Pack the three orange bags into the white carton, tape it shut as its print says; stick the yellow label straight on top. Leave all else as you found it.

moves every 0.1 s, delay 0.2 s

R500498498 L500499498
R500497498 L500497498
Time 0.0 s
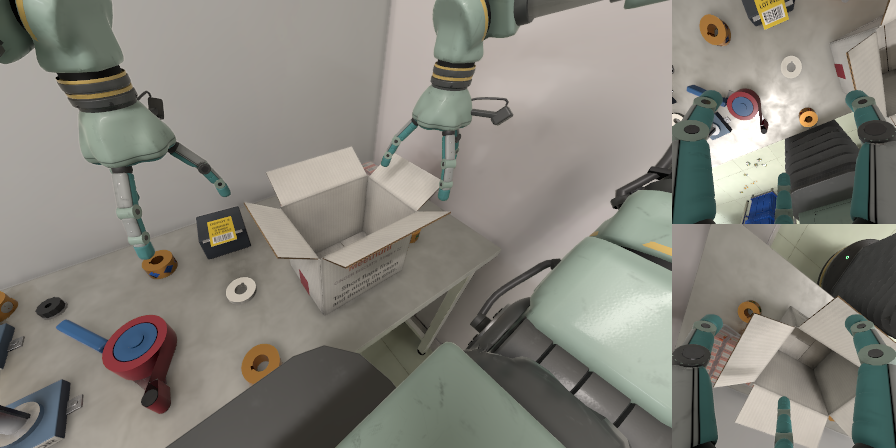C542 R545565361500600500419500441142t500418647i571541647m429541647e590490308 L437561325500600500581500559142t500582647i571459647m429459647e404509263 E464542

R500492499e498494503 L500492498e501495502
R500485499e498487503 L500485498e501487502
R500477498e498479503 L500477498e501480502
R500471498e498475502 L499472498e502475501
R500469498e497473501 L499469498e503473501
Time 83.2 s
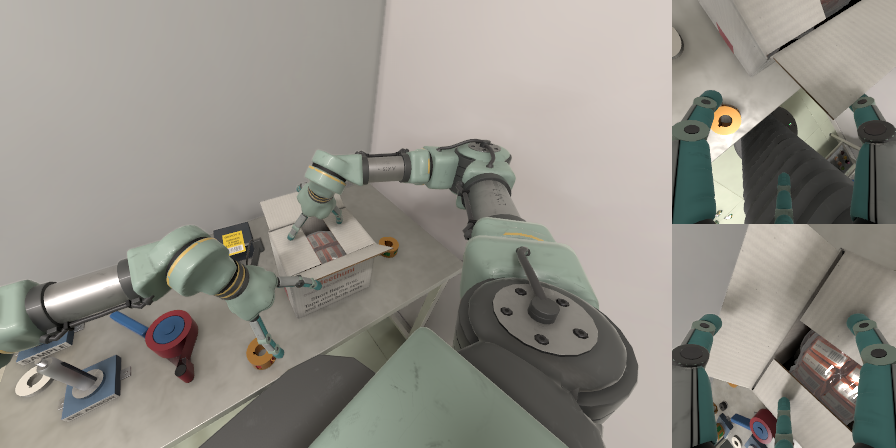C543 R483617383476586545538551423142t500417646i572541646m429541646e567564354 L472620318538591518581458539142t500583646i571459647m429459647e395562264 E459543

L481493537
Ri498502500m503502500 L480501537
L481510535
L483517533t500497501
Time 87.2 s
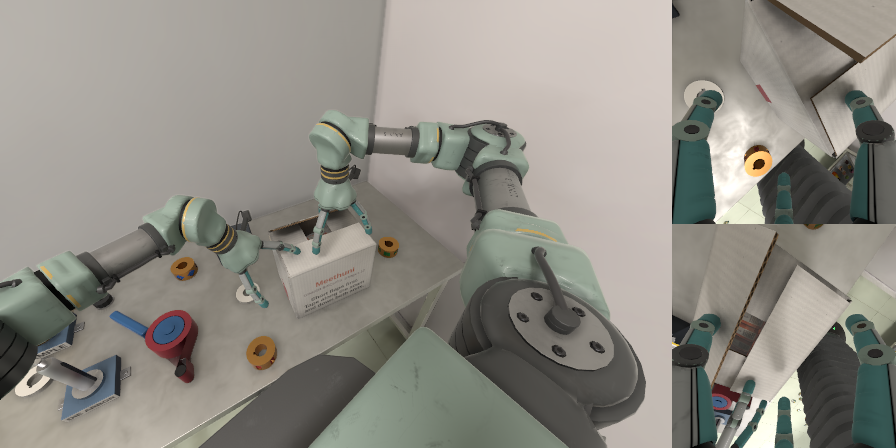C543 R501614363502600496545496411142t500417646i571541647m429541646e569556353 L459630346539590519581457540142t500582647i571459647m429459647e405568271 E459543

R503510498
hold
Rt500505502
Lt500493502
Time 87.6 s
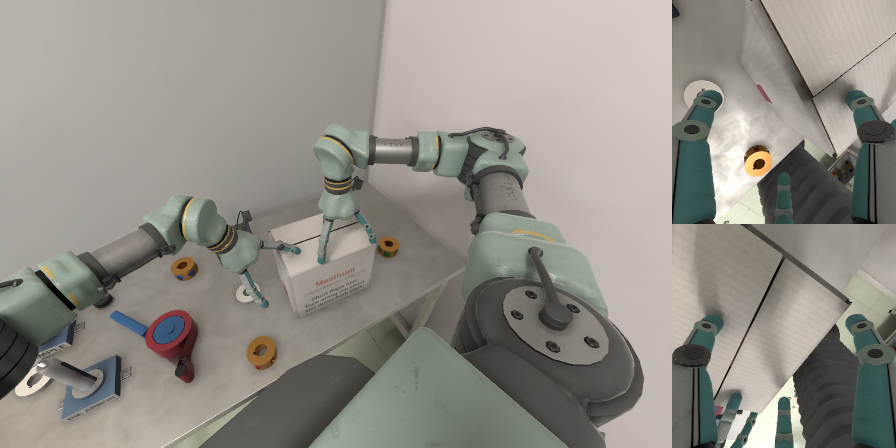C543 R503619362504600492545491411142t500419647i571541647m429541646e570559353 L459630346539590519581457540142t500582647i571459647m429459647e405568271 E459543

R501500499 L500500496
R500496501t500504501 L501494492
R499489503 L502486487
R497477506500501499500t500503501 L504471479499501501500
R496467509 L505459472499501502500t500496501
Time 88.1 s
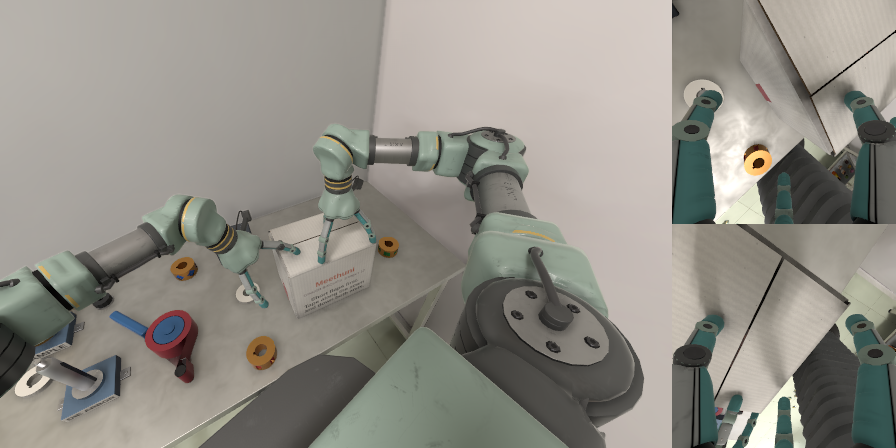C543 R503618362504600492544491411142t500420647i571541647m429541646e570558353 L459628344539590519581457540142t500580647i571459647m429459647e404567270 E459543

R495460511501502500500t500501501 L498449470
R495460510t500501500 L490445472500501501500t500503499
R495466508502501501500t500499499 L479446476t500505498
R496476505t500497499 L474450480t500505498
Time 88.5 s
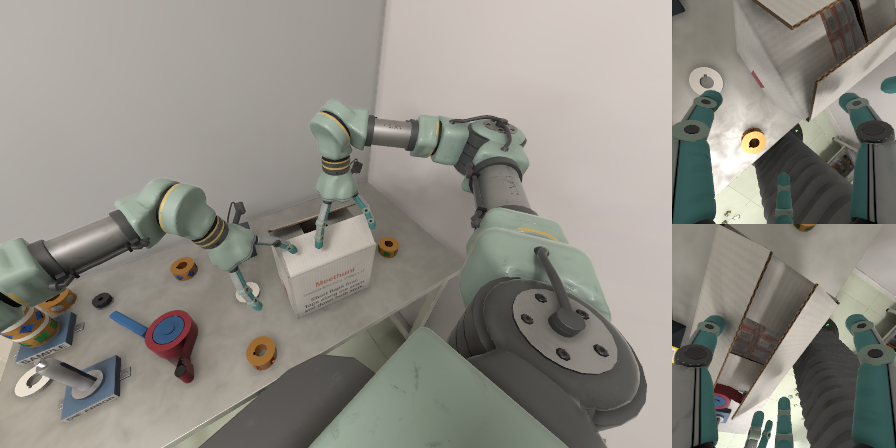C543 R502607366504600492543491410142t500421648i571541647m429541646e568554353 L459615336537591518582459540142t500576648i571459647m429459647e399559267 E459543

R498486502t500497499 L476460485
L482472489t500502500
L491484493
R500499499
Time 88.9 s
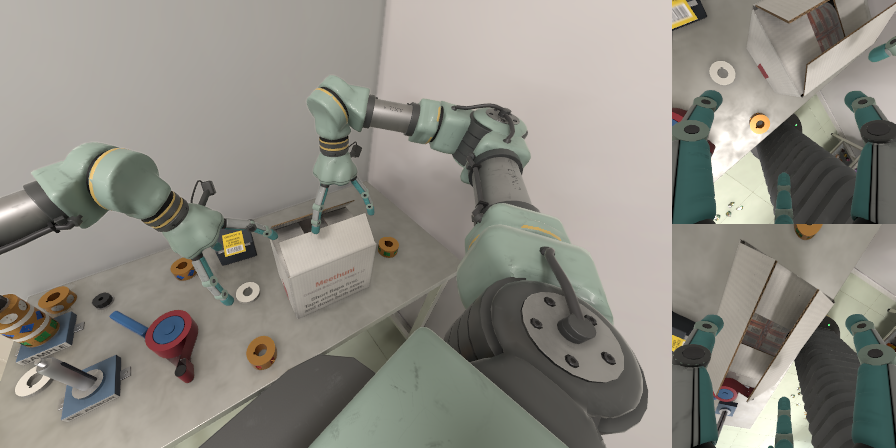C543 R501600368503600494543493410142t500419647i571541647m429541646e567550354 L450597330537591518582459540142t500581646i571459647m429459647e390546259 E459543

hold
hold
hold
hold
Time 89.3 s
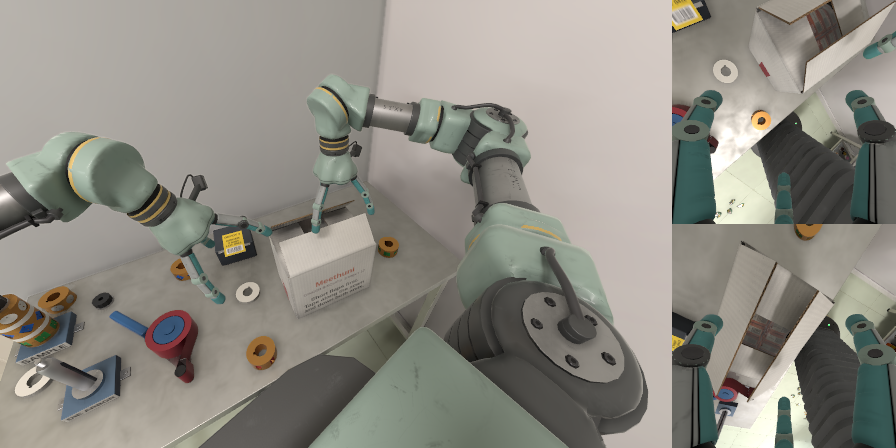C543 R501600368503600494543493410142t500418647i571541647m429541646e567550354 L449596329537591518582459540142t500582647i571459647m429459647e390545258 E459543

hold
L499500498
hold
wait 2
B500500501
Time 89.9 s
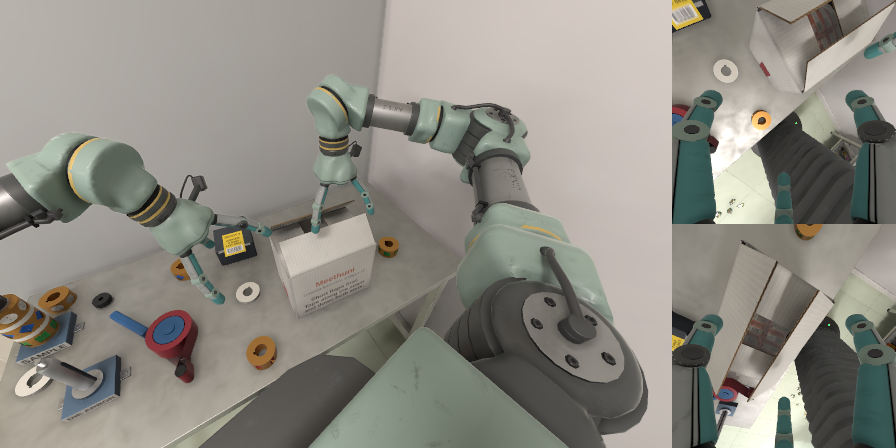C543 R501600368503600494543493410142t500418647i571541647m429541646e567550354 L449596329537591518582459540142t500582647i571459647m429459647e390545258 E459543

B503504508
B507512521
R497498498 B512521536
B516528549
B519534560
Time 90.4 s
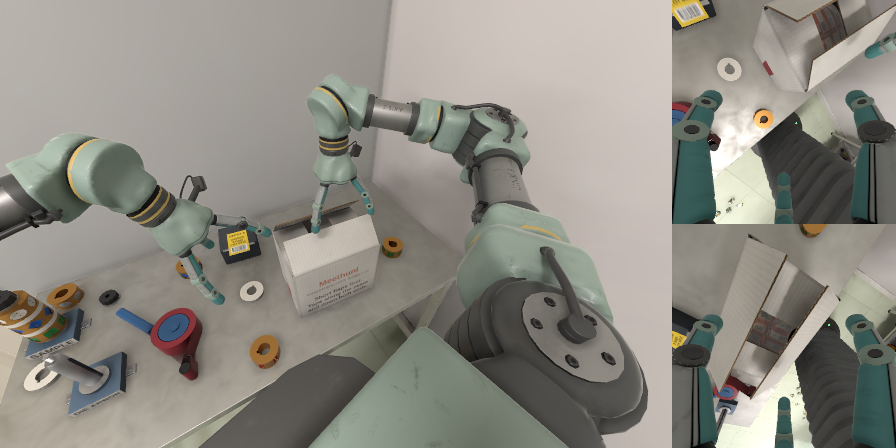C543 R500600368502600494543493410142t500418647i571541647m429541646e559550354 L448596329537591518582459540142t500582647i571459647m429459647e384545255 E459543

B521539567
B522542571
B522542572
B521540570
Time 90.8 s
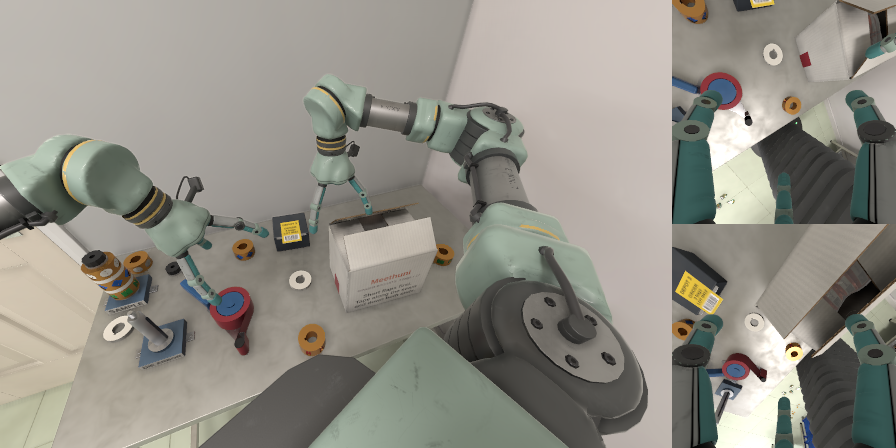C543 R500600367504600494543493410142t500418647i571541647m429541646e560550354 L448596328538591518582458540142t500582647i571459647m429459647e386545253 E459543

B520536564
B517531554
B513524542
B509516528
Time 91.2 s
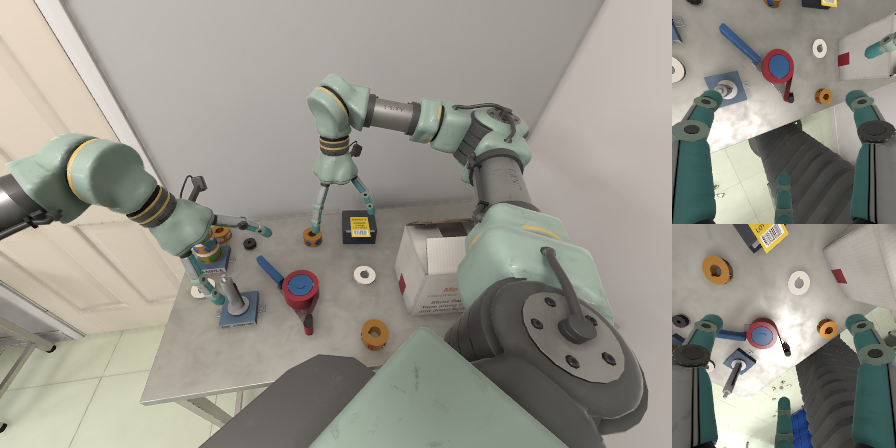C543 R502600368503600494543493410142t500418647i571541647m429541646e568550354 L450596329538591518582458540142t500582647i571459647m429459647e391545258 E459543

B504507513
hold
hold
hold
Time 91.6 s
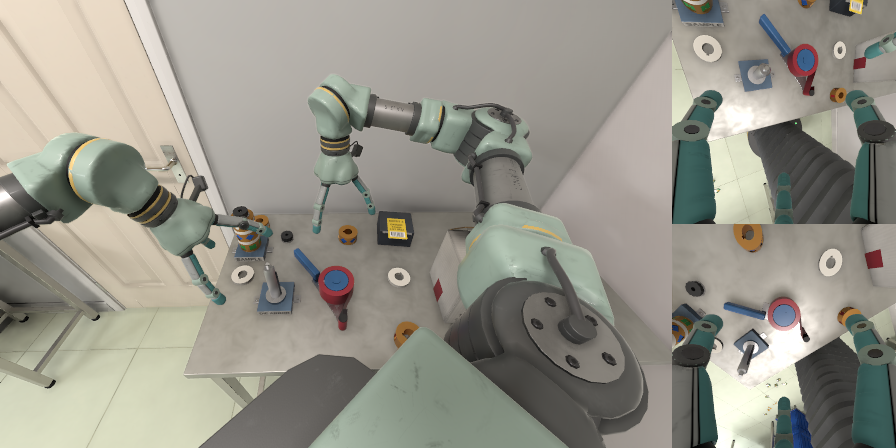C543 R502599368504600494543493410142t500418647i571541647m429541646e570550354 L450596329538591518582458539142t500582647i571459647m429459647e392545259 E459543

hold
hold
hold
hold
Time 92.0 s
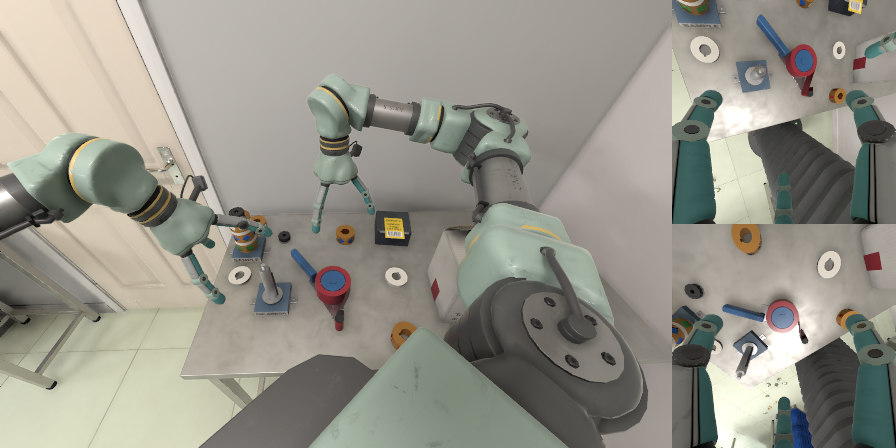C543 R500600368503600494543493410142t500418647i571541647m429541646e565550354 L449596329537591518582459540142t500582647i571459647m429459647e389545258 E459543

hold
hold
hold
hold
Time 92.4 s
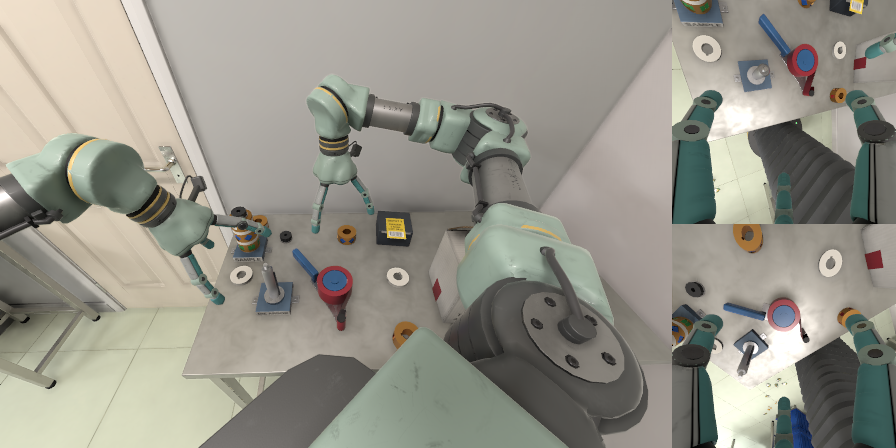C543 R501600368503600494543493410142t500418647i571541647m429541646e567550354 L449596329537591518582459540142t500582647i571459647m429459647e390545259 E459543

R496505499500499500500t500498499i502501499m498501499 L499499498
R493514500500498500500t500489494i509505494m491505494
R488528501499497499500t500480487i516509487m483509488
R484540503499496499500t500476482i522513483m477513483
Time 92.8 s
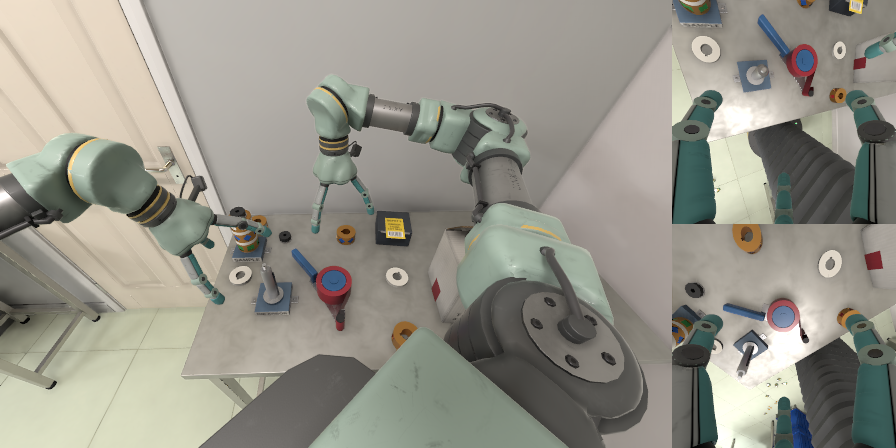C543 R501600368503600494543493410142t500418647i571541647m429541646e566550354 L449596329537591518582459540142t500582647i571459647m429459647e389545258 E459543

R480549504499494499500
R478553505499494499500
R477554505498494499500t500497497
R477554504498494499500
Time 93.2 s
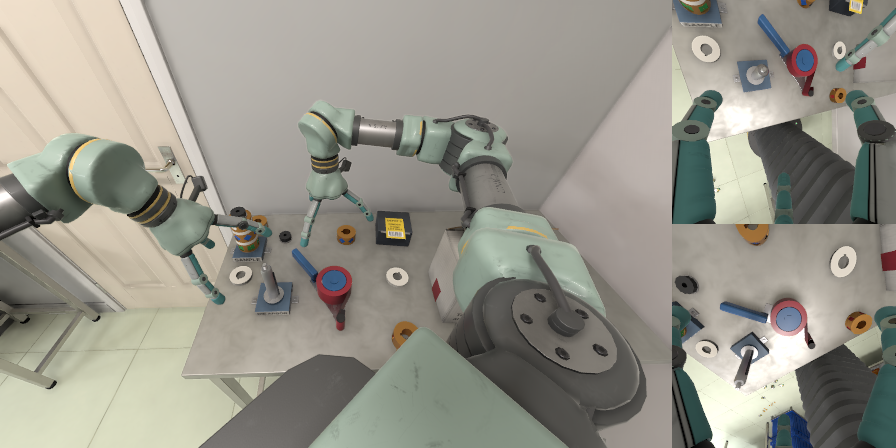C543 R495616370505600492548491413142t500393629i593554630m406554630e558558356 L449596329537591518582459540142t500582647i571459647m429459647e390545259 E459543

R478554504499493500500
R478554504499493500500
R479552505499494500500
R480548504499495499500
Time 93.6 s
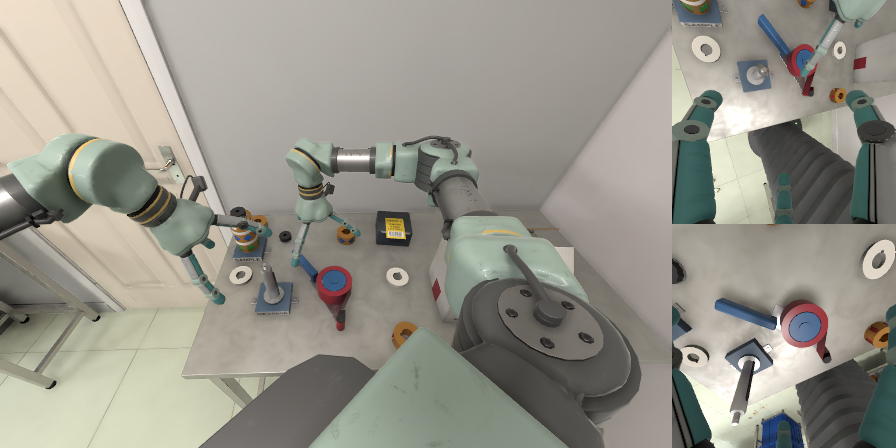C543 R487636372507599490555488417142t500391627i594555629m405555629e548568357 L449596329537591518582459540142t500582647i571459647m429459647e390545258 E459543

R484538503500496499500
R489527501500497500500
R494513500
hold
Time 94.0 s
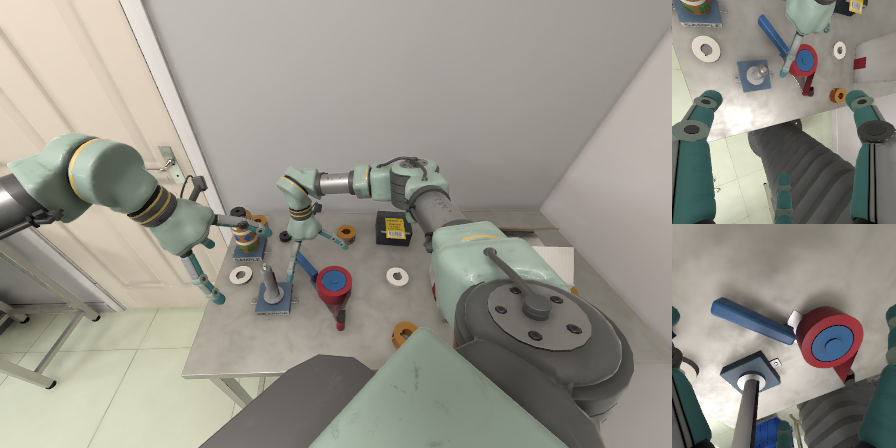C543 R480653374509599489560486421142t500391627i594555629m405555629e538576356 L449596329537591518582459540142t500582647i571459647m429459647e390545258 E459543

hold
hold
hold
R500504499
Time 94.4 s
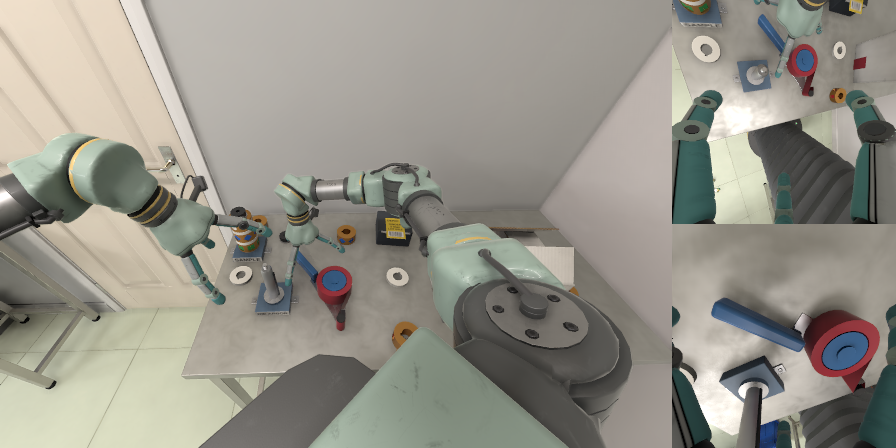C543 R479655374508599489561486422142t500391627i594555629m405555629e537577356 L450596329537591518582459540142t500582647i571459647m429459647e390545259 E459543

R500510499
R500515499
R500516500
R500517500
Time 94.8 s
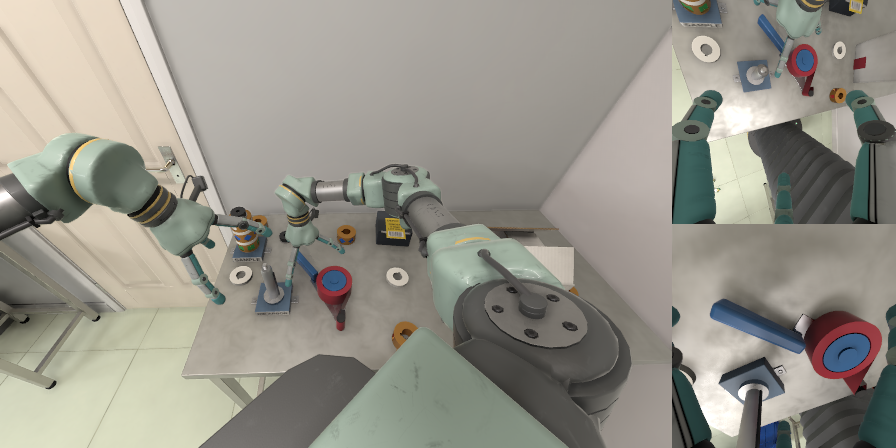C543 R479658374509599489561486422142t500391627i594555629m405555629e537579355 L450596329537591518582459540142t500582647i571459647m429459647e390545259 E459543

R500518499t500504503i496497503m504498503
R500517499501499500500t500505505i495497504m505497504
R500514499t500505504i495497503
R500508499t500505504i495497503m505497503
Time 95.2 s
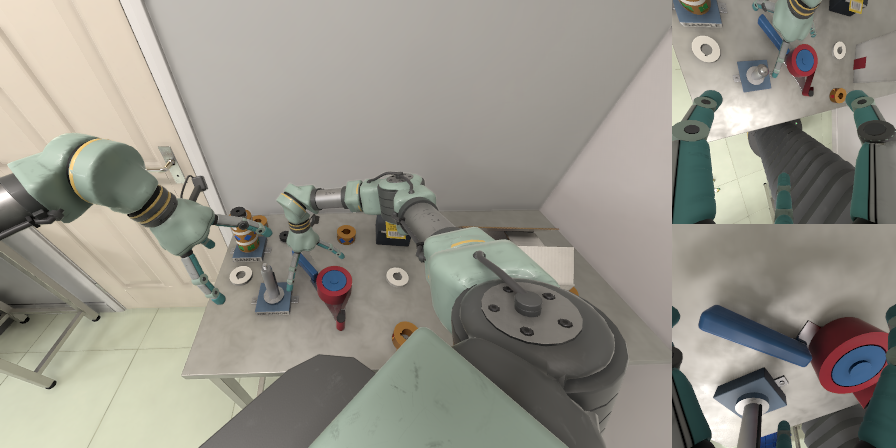C543 R479665375509599489561486422142t500393628i592553631m406554630e535583354 L450596329537591518582459540142t500582647i571459647m429459647e390545258 E459543

Rt500506505i496498503m505497503
R500499499500500500500i495497504
Rt500505504i496498504m504497504
Rt500499500i496498504m504497504
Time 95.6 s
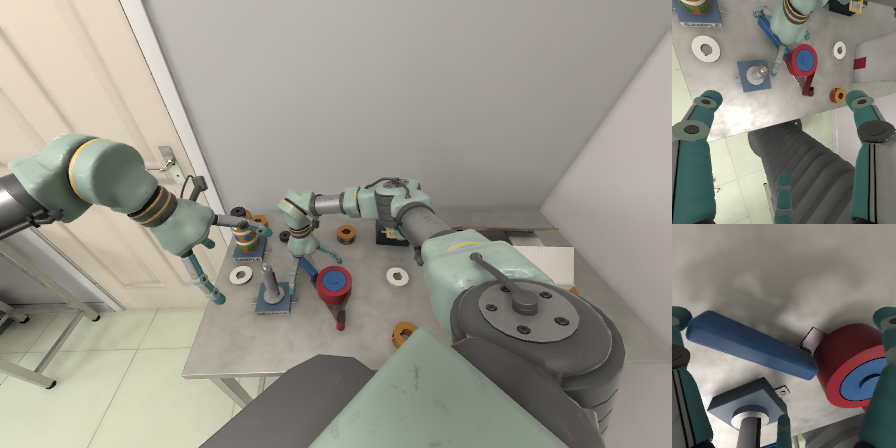C543 R479668375509599489561486422142t500399634i587550635m413550634e534584353 L450596329537591518582459540142t500582647i571459647m429459647e390545258 E459543

Rt500499499i495497504m505497504
R501499498i493496505m506497505
Ri493496505m505497504
Rm505498504
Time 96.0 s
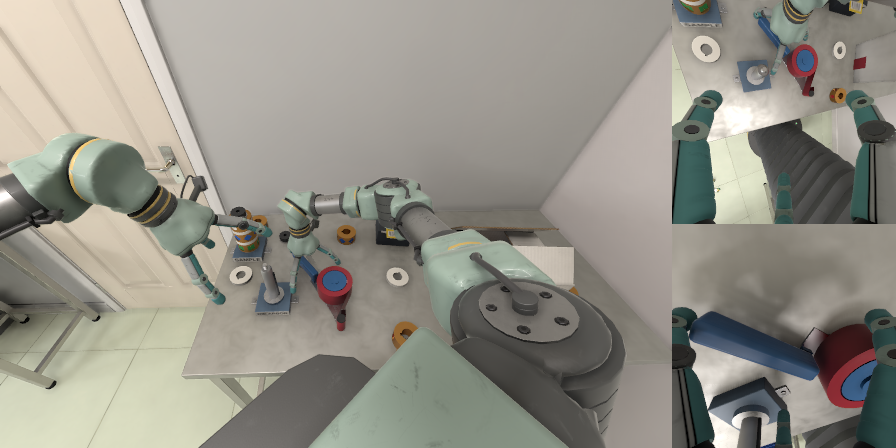C543 R479668375509599489561486422142t500399635i583548639m416548638e534584353 L450596329537591518582459540142t500582647i571459647m429459647e390545259 E459543

Ri495497503m506497504
Ri495497504m506497504
Ri495497503m506497504
Ri495497502m505497503
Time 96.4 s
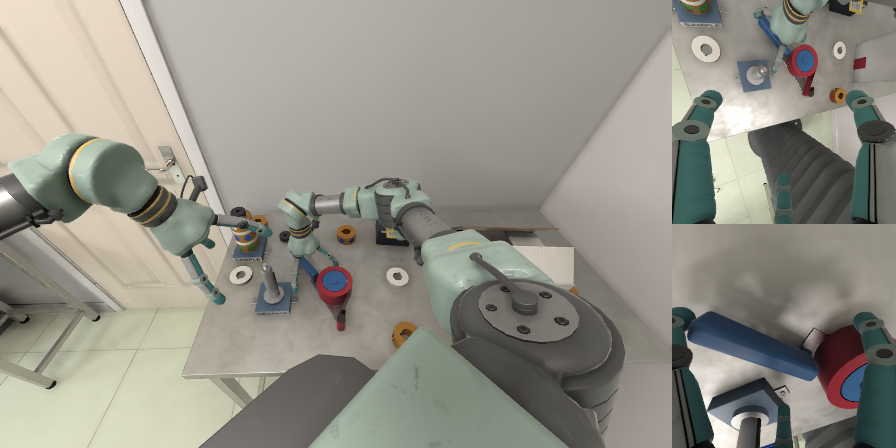C543 R479668375509599489561486422142t500399634i575543644m423544643e534584353 L450596329537591518582459540142t500582647i571459647m429459647e390545259 E459543

Ri494496501m505497502
Ri496498500m506497501
Ri496498500m504498500
Ri496498500m504498500
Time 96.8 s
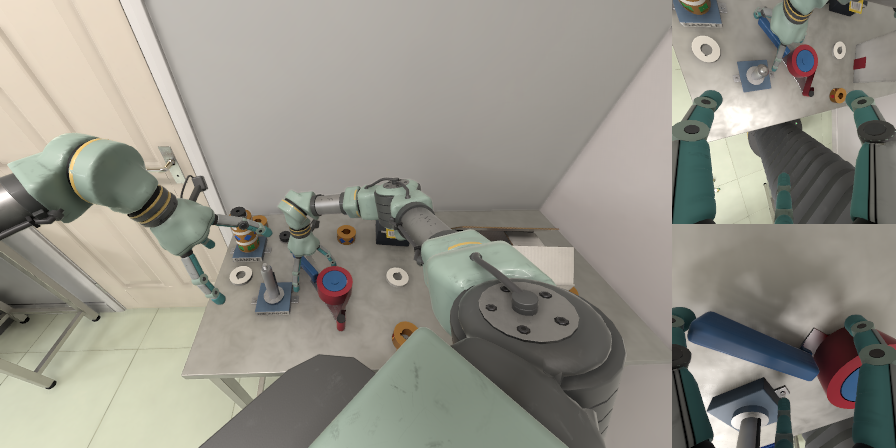C543 R479668375509599489561486422142t500399634i568539647m430541647e534584353 L450596329537591518582459540142t500582647i571459647m429459647e390545259 E459543

Ri496498500m504498500
Ri496498500m504497500
Ri496498500m504498500
Ri496498500m503498500
Ri497498500m503498500
Ri497498500m503498500
Ri497498500m503498500
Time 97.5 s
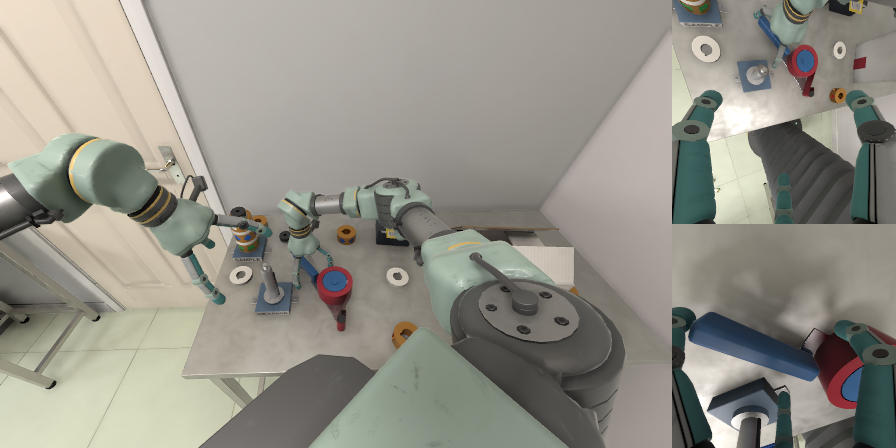C543 R479668375509599489561486422141t500399634i558533647m441534647e534584353 L450596329537591518582459540142t500582647i571459647m429459647e390545258 E459543

Ri496498500m503498500
Ri496498500m504498500
Ri496498500m504498500
Ri496498500m504498500
Ri496498500m504498500
Ri496498500m504498500
Ri496497500m504498500
Ri496497500m504497500
Ri496497500m504497500
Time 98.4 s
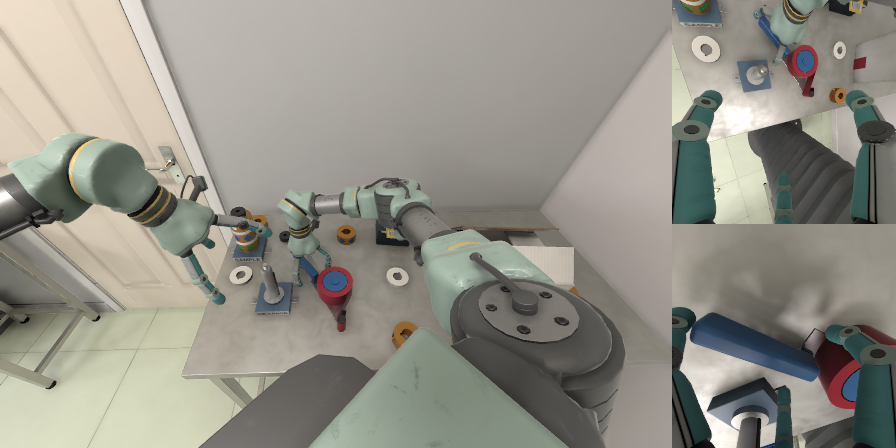C543 R479668375509599489561486422131t500399634i551530647m447531647e534584353 L450596329537591518582459540142t500582647i571459647m429459647e390545258 E459543

Ri496498500m504497500
Ri496498500m504498500
Ri496498500m504498500
Ri496498500m504498500
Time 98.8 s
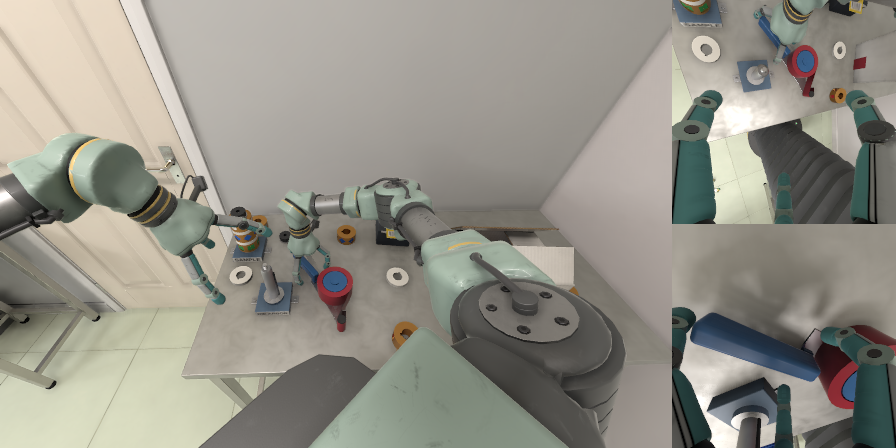C543 R479668375509599489561486422123t500399634i546527647m453527647e534584353 L450596329537591518582459540142t500582647i571459647m429459647e390545258 E459543

Ri496497500m504498500
Ri496497500m504497500
Ri496497500m504497500
Ri496498500m504497500
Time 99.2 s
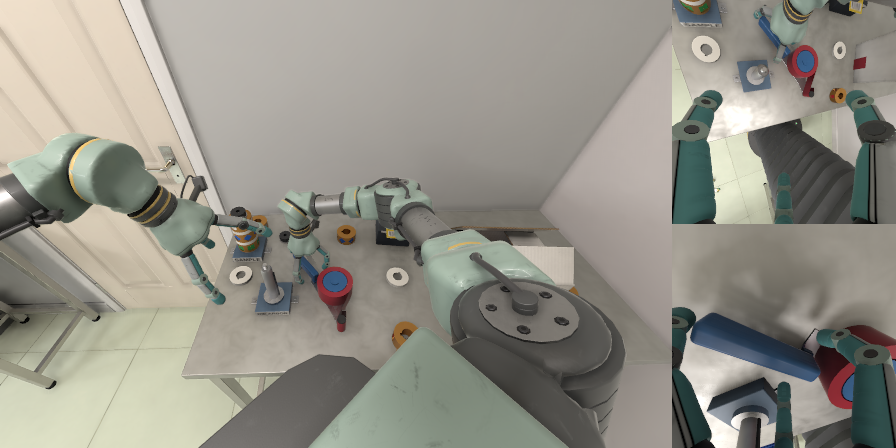C543 R479668375509599489561486422116t500399634i542524647m457525647e534584353 L450596329537591518582459540142t500582647i571459647m429459647e390545258 E459543

Ri495498500m504498500
Ri495498500m505498500
Ri495498500m505498500
Ri496497500m505497500
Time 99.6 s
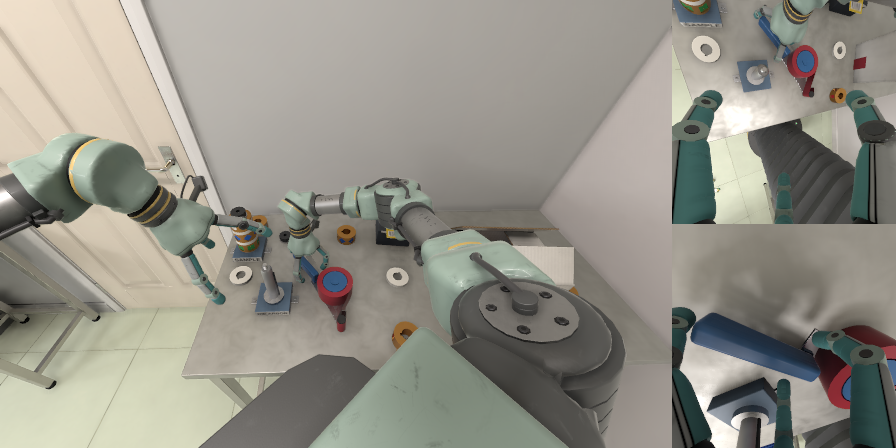C543 R479668375509599489561486422110t500399634i538522647m461522647e534584353 L450596329537591518582459540142t500582647i571459647m429459647e390545258 E459543

Ri496497500m504497500
Ri495497500m504497500
Ri495497500m505497500
Ri495497500m505497500
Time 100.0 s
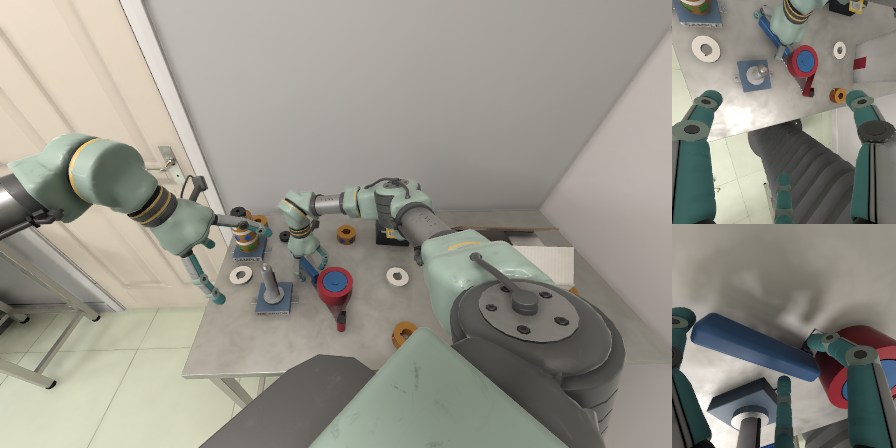C543 R479668375509599489561486422102t500399634i532518647m466519647e534584353 L450596329537591518582459540142t500582647i571459647m429459647e390545259 E459543

Ri495497500m505497500
Ri495497500m505497500
Ri495497500m505497500
Ri495497500m505497500
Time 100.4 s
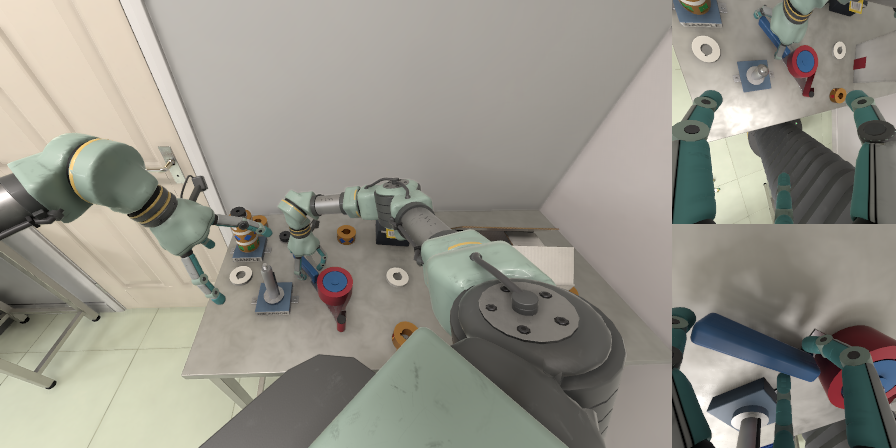C543 R479668375509599489561486422094t500399634i527516647m471516647e534584353 L450596329537591518582459540142t500582647i571459647m429459647e390545259 E459543

Ri495497500m505497500
Ri495497500m505497500
Ri495497500m505497500
Ri495497500m505497500
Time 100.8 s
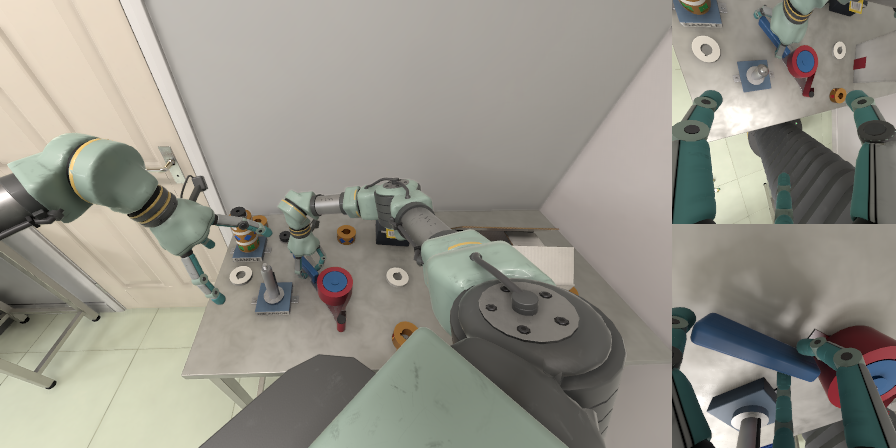C543 R479668375509599489561486422085t500399634i521512647m477513647e534584353 L450596329537591518582459540142t500582647i571459647m429459647e390545258 E459543

Ri495497500m505497500
Ri500500499m505497500
Rt500527513i492496496m507496496
Rt500538515i481490489m518491489
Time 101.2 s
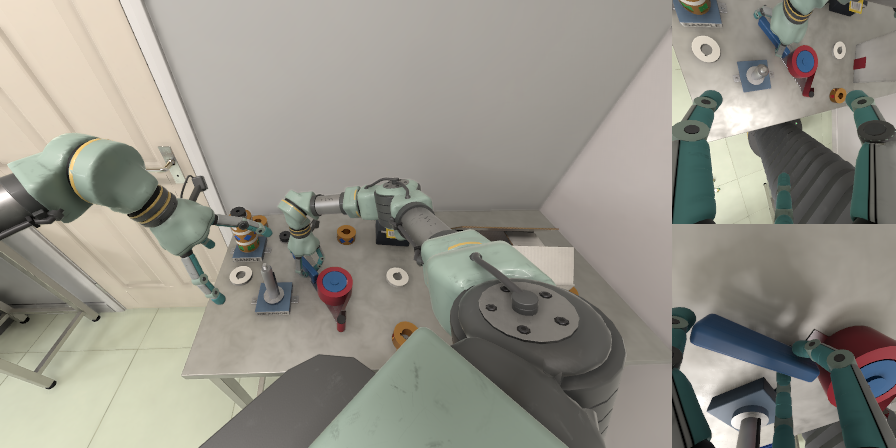C543 R479668375509599489561486422078t500399634i517510648m482510648e534584353 L450596329537591518582459540142t500582647i571459647m429459647e390545259 E459543

Rt500544514i471484481m527485481
Ri468480476m530483478
Rt500527506i468479475m530481477
Rt500526506
